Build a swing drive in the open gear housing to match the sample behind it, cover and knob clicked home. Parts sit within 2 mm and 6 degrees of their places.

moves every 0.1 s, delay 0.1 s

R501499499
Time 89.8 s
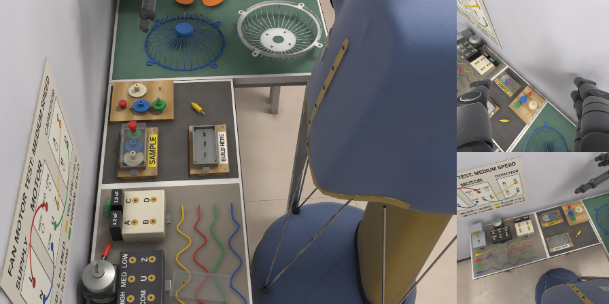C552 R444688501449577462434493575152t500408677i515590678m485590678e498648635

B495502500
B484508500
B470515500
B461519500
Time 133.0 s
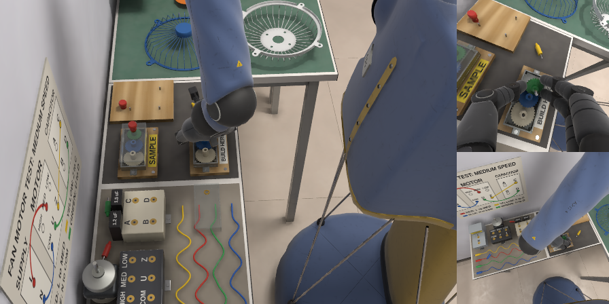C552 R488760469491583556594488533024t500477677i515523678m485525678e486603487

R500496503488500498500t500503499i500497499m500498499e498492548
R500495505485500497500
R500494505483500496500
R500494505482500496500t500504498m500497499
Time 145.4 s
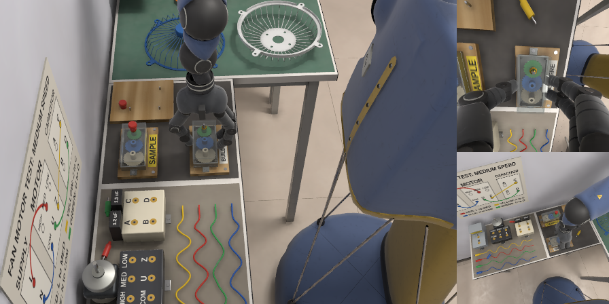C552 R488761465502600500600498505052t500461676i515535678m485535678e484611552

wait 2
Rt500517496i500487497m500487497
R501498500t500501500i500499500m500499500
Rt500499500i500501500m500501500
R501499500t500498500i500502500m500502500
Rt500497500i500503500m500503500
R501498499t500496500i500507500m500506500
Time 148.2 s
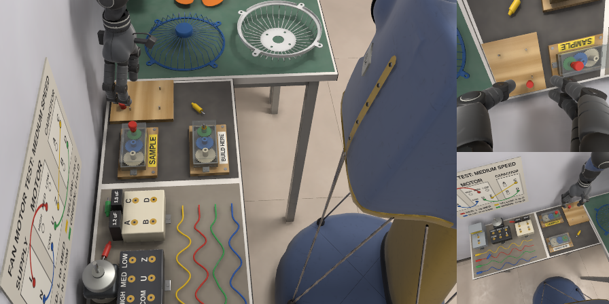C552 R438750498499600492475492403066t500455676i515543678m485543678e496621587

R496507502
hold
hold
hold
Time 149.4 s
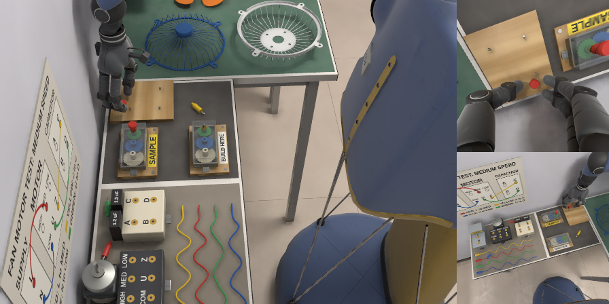C552 R435762500497600493468492406034t500471676i515527678m485528678e492629587

R501500499t500515496i500487497m500488497
Rt500503500i500497500m500498500
R501499499t500496502i500503501
Rt500498503i500500502m500500502
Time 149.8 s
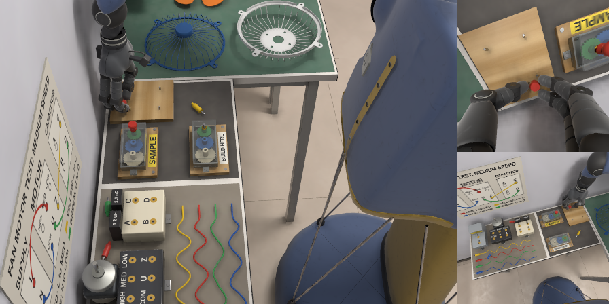C552 R435764500497600492468492406017t500481674i515519677m485520676e492630587

Rt500502501i500496501
Rt500505500i500495500m500496500
Rt500505500i500494500m500495500
Rt500505500i500494500m500495500
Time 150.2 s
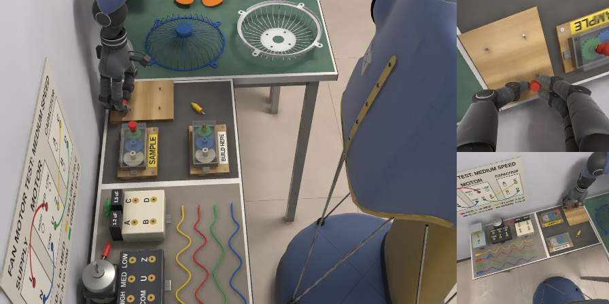C552 R435764500497600492468492406019t500479676i515519678m485521678e492630587

Rt500505500i500494500m500495500
Rt500501500i500494500m500495500
Rt500502499i500497499m500499499
Rt500505498i500496498m500497499
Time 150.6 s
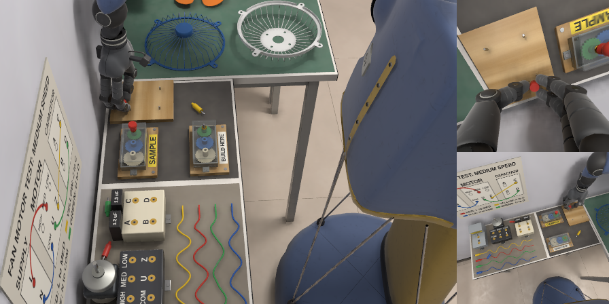C552 R435764500497600492468492406011t500482677i515514679m485517679e492630587

Rt500509497i500494497m500496498
R501498499t500508497i500494497m500495498
R501492499t500508497i500493497m500493498
R502485498500499500500
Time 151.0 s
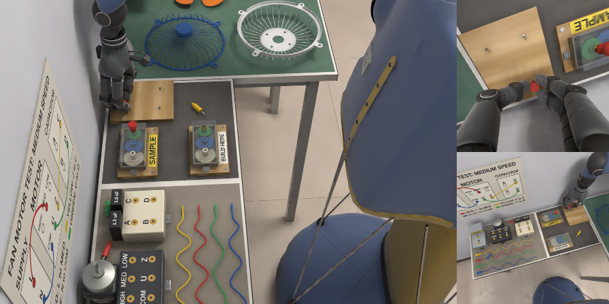C552 R435764500497600492468492406009t500484676i515514678m485517678e492630587

R508477495500493500500
R516474492500485500500
R524476487501476500500e508479495
R530482484500469500500e506480492
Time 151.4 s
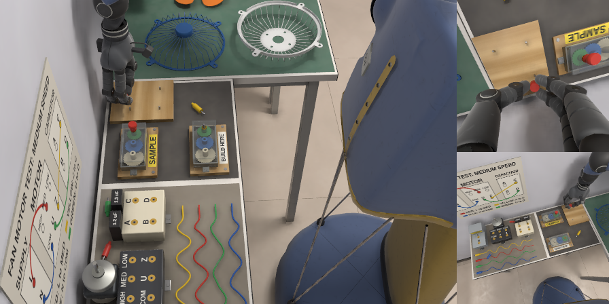C552 R438756498498600492478492403009t500484676i515513678m485516678e495625588

R531487483500465499500e504484492
R530490484500464499500e502488492
R528492485500463499500e501488490
R528494485500463499500e500488488
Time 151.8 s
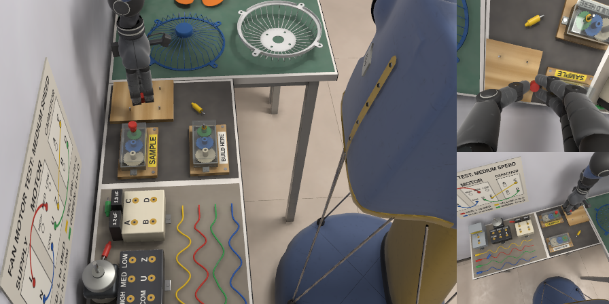C552 R451750491501600492527492404009t500484676i515513678m485516678e497617584

R529495484500463499500e499489487
R528495485500463500500e499489487
R529496485500463500500e498489485
R530497484500463499500e497489482
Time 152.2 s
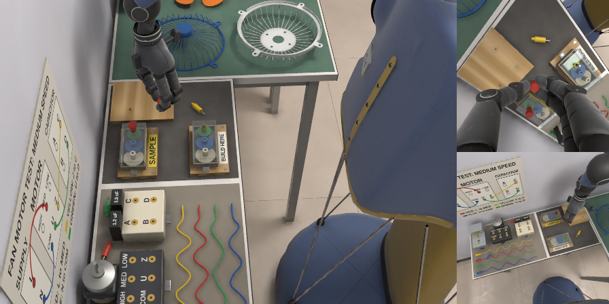C552 R463748485505600495574493433009t500484676i515513678m485516678e497611578

R531497483500464499500e498489482
R533498482500466499500e497490482
R534499482500470499500e496491482
R531501483499476499500e496493483
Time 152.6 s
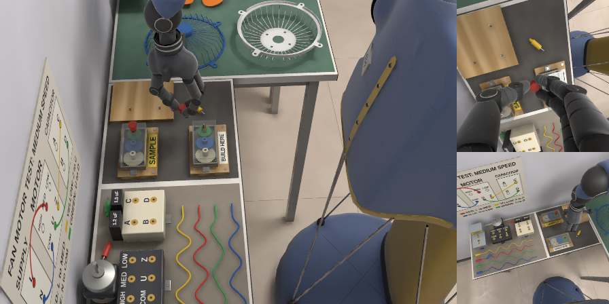C552 R476748478507600499598493480009t500484676i515513678m485516678e496605569

R523504488499485500500e495499489
R514506493500493500500
R506504497
R503501498500499499500
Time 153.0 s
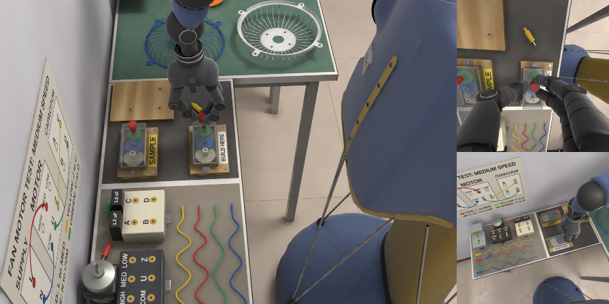C552 R486750473507600501600493505009t500484676i515513678m485516678e494603562

hold
hold
R501501500
R502503500
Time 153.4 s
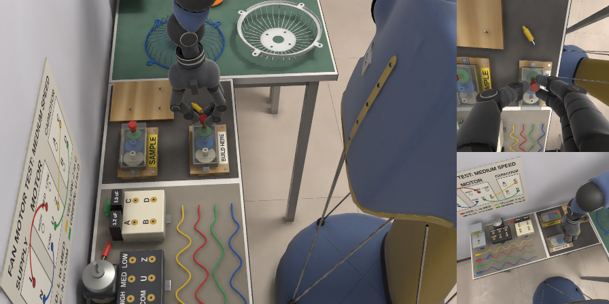C552 R486750473508600501599492506009t500484676i515513678m485516678e493604562

R502504500
R501505499
R501505499
R501504499
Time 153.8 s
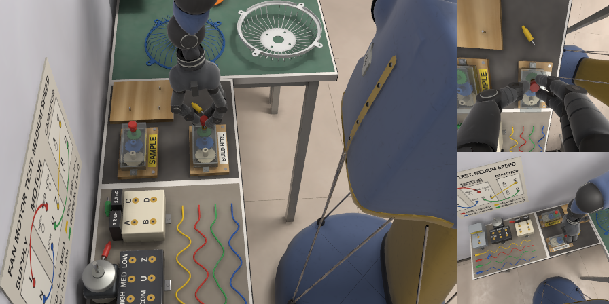C552 R486752473508600501599492506009t500484676i515513678m485516678e492605562

hold
hold
hold
R501503499t500512495i500492497m500490496
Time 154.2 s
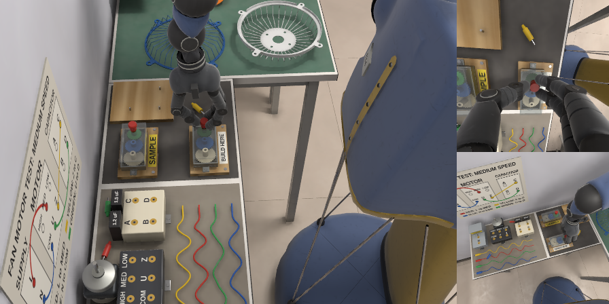C552 R486753473508600501599492506009t500484676i515513678m485516678e491606562

R501507499t500513494i500490496m500489495
R501508499
R501509499
hold
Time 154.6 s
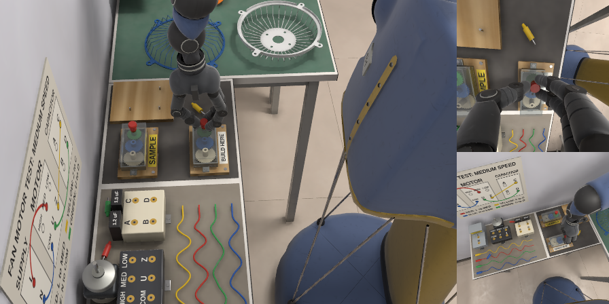C552 R486755473508600501600492506007t500485675i515513677m485516677e491607562

R502507500
hold
hold
R502503500
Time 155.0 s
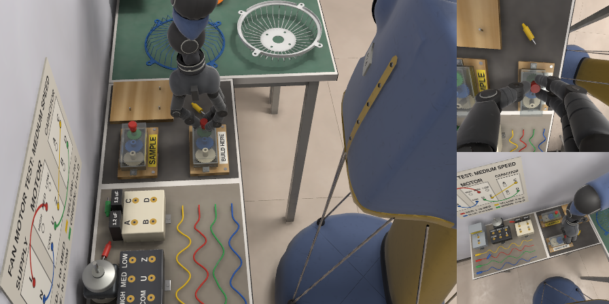C552 R486755473508600500600492506007t500485675i515513677m485516677e490608562

R502500500
R502498499e502498501
R502495499
R501495499
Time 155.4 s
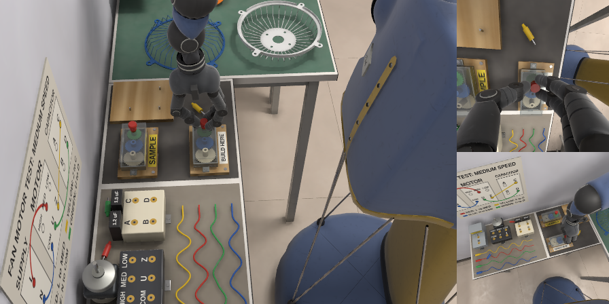C552 R486754473508600501599492506007t500485675i515513678m485516677e491607562

hold
hold
R501499499t500509497i500492497m500492498
R501500499t500503499i500497499m500497499
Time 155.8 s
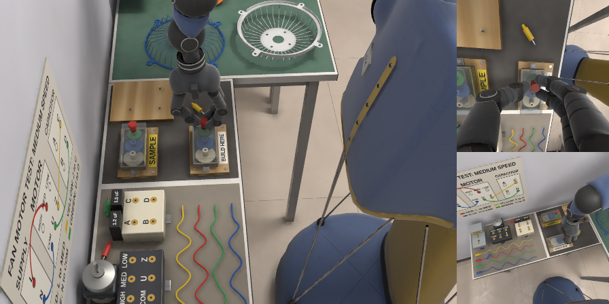C552 R486754473508600501599492506007t500485675i515513678m485516677e492606562

R501500499t500499500i500501500m500501500
R501500499t500498500i500502500m500502500
Rt500497500i500503500m500503500
Rt500496500i500504500m500504500
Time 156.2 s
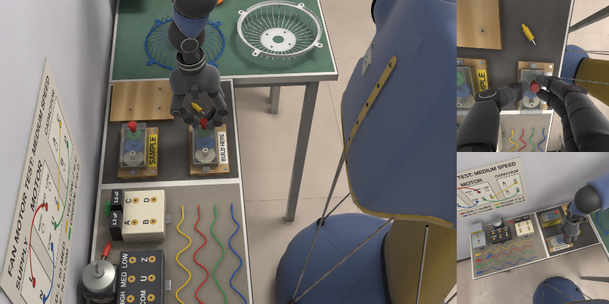C552 R486754473508600501599492506012t500483676i515515678m485518678e491606562

R501497499t500487501i500516500m500513500
R501495499t500480501i500522500m500520500
R501489499t500475500i500526500m500525500
R501482499t500473500i500527500m500526500
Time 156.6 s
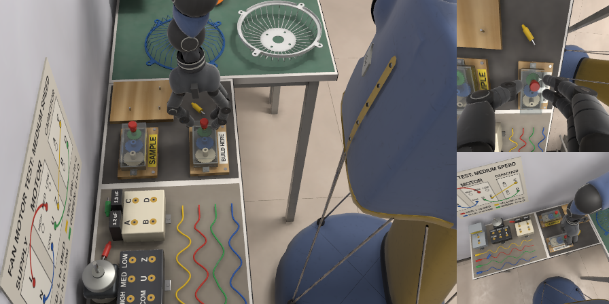C552 R486753473508600501599492506045t500466677i515532678m485534678e492606562

R502474500t500478500i500522500m500521500e515485508
R503468500t500487500m500512500e519481509
R505462500e523479511
R508460501e525479513
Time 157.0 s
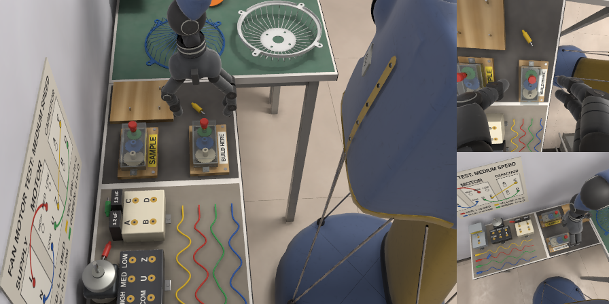C552 R487741474508600500600492506094t500441677i515557679m485557678e498599564

R512461503e526480514
R515465504e525483515
R516470505e523486515
R517475505e521489514
